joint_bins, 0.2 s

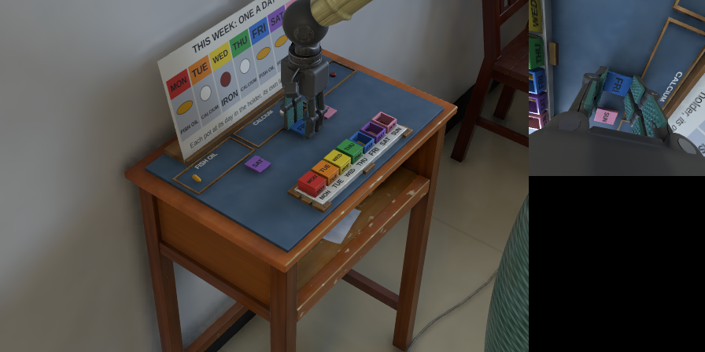R joints 143 11 24 104 -31 -48 -58, 725 -101 831, 0 0 -100, 100 6 0, 39. Torso joints 424. Camera -178 977 1929, 51 -55 -66, -74 -68 -1

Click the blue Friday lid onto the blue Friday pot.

132 129 129 128 129 123 127 71 128
